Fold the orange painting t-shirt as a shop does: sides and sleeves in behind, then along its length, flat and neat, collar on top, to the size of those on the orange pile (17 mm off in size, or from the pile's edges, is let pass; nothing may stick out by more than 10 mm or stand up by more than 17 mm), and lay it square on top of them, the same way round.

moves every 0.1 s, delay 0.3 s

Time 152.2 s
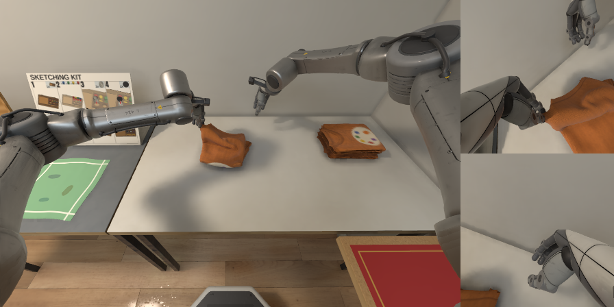C545 R530606426480598502513500599030t515528634i525574636m507574635r489575631e585527332 L469606399500600501486501401000t517458635i525444636m506451633r489449631e391560322 E500546

R500498499 Lt502481493
Lt502481493
Lt502481493
Lt502481493
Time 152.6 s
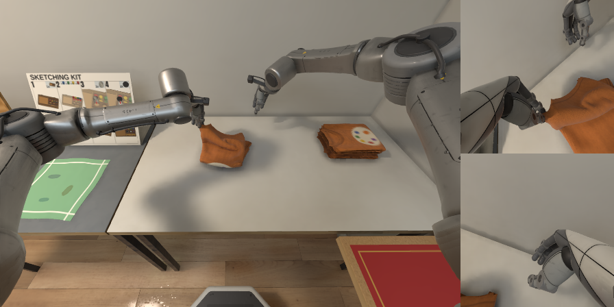C545 R529606427480598503514500599030t515528634i525574636m507574635r489575631e584527332 L469605397500600500486500401000t517458635i525444636m506451633r489449631e391560321 E500546

Lt502481493
Lt502481493
L500497498t502481493
L500495496500501501500t502481493
L500492492500504501500t502481493
L499488487500507500500t502481493
R499499498 L497484482500509500500t502481493
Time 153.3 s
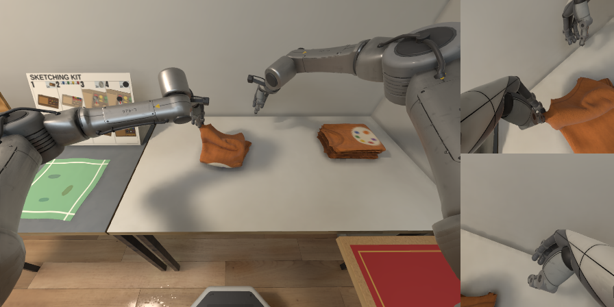C545 R529605427480598503514500599030t515528634i525574636m507574635r489575631e584527332 L469605397500600500485500401000t517458635i525444636m506451633r489449631e391559321 E500546

R495499498 L497481477500512500500t502481493
R489498498 L496481473499514500500t502481493
R482498498500499500500 L496484470499514500500t502481493e482485487
R475498497500498499500 L496487467499515500500t502481493
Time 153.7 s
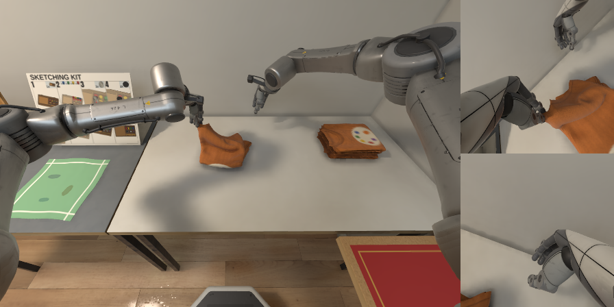C545 R528606427480598503514500599030t515528634i525574636m507574635r489575631e583527333 L468599390500600501472500404000t517458635i525444636m506451634r489449631e385555318 E500546

R468499495500498499500 L495489466499515500500t502481493
R464501493500498499500 L494492465499515500500t502481493
R462501491501497499500 L495493464499516500500t502481493
R463501487501497499500 L496497463499516500500t502481493
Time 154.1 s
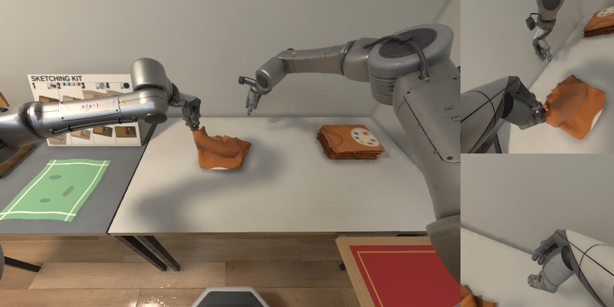C545 R519606426480598502512500599030t515528634i525574636m507574635r489575631e578528334 L467594378499600500454500411000t517458635i525444636m506451634r489449631e378552313 E500546

R465503484500497498500 L496501463499515500500t502481493
R467505482500497498500 L496505464499515500500t502481493
R468505480500497499500 L496509465499515500500t502481493
R470506478500497499500 L496512467499515500500t502481493
